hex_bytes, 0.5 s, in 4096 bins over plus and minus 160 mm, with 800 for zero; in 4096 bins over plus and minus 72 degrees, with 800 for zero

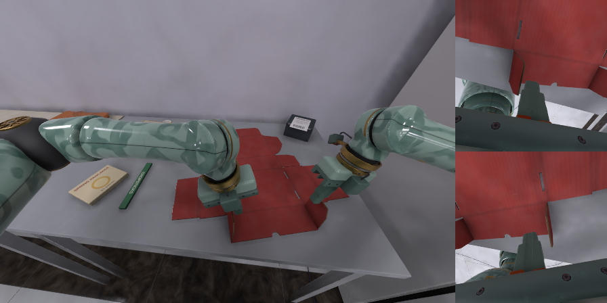R 229 344 222, -25 97 -3, 96 26 13, 0. L 24 345 193, 25 97 4, 96 -25 13, 0. Base. Head 0 40. Camera 443, 0 65 76, 100 0 0

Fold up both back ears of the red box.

C4DA7274B6D37FF806FFFC455797449237FC800FFF800800800800800
